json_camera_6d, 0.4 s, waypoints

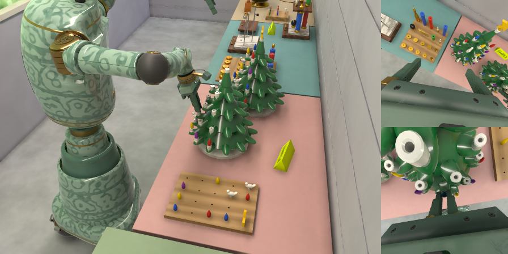R 29 -76 1366, 31 81 50, -25 58 -78, 12. L 103 -535 1580, 50 70 50, 0 58 -81, 110. Base. Camera 901, -1 -81 -59
{"right": {"position": [0.029, -0.076, 1.366], "rotation": [0.918, -0.120, -0.379, -0.246, 0.577, -0.779], "gripper": 0.012}, "left": {"position": [0.103, -0.535, 1.580], "rotation": [0.864, -0.411, -0.292, 0.002, 0.581, -0.814], "gripper": 0.110}, "base": [0.000, 0.000, 0.000]}

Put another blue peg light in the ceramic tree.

{"right": {"position": [0.029, -0.075, 1.366], "rotation": [0.918, -0.119, -0.379, -0.246, 0.576, -0.779], "gripper": 0.023}, "left": {"position": [0.103, -0.535, 1.579], "rotation": [0.864, -0.411, -0.292, 0.002, 0.581, -0.814], "gripper": 0.110}, "base": [0.000, 0.000, 0.000]}
